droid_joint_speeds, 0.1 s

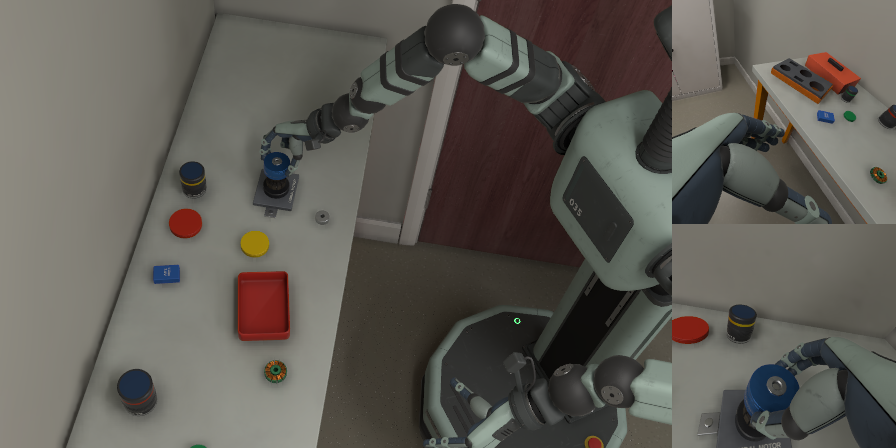R joints 134 6 -26 113 -2 21 59, 527 -419 949, 42 19 -89, 40 -92 0, 45, tips 12 10 104, 20 68 105, 5 68 105, -8 34 48. L joints 151 54 28 132 31 20 43, 504 192 1057, 40 -74 -54, -70 -63 34, 81, tips 13 10 103, 18 -89 104, 3 -89 105, -11 -90 102. Torso joints 737. Base. Camera 897 516 2233, -27 -49 -83, -91 41 6

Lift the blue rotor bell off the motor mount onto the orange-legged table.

[0.07, 0.21, -0.23, 0.13, 0.01, 0.09, 0.00, 0.62, 0.000, 0.000, 0.000, 0.000, 0.000, 0.000, 0.000, 0.000, 0.000, 0.000, 0.000, 0.000, 0.00, 0.00, 0.00, 0.00, 0.00, 0.00, 0.00, 0.00, 0.000, 0.000, 0.000, 0.000, 0.000, 0.000, 0.000, 0.000, 0.000, 0.000, 0.000, 0.000, 0.000, 0.000, 0.000, 0.00]
